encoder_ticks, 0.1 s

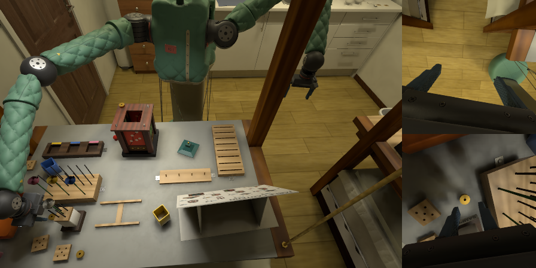R joints 96 30 -124 49 -63 82 99, 989 -412 70, -21 -2 -98, -98 -7 21, 39. L joints 33 136 -64 135 107 -51 3, 289 659 204, 0 0 -100, 0 -100 0, 110. Torso joints 652. Base. Camera 1212 206 937, -63 -3 -78, -10 99 3
3139,2388,635,2605,1335,2984,3172,39,2427,3599,1324,3588,3265,1466,2080,110,652,0,0,2048

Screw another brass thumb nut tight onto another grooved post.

3136,2388,635,2603,1335,2982,3171,39,2427,3599,1324,3588,3265,1466,2080,110,651,0,0,2048
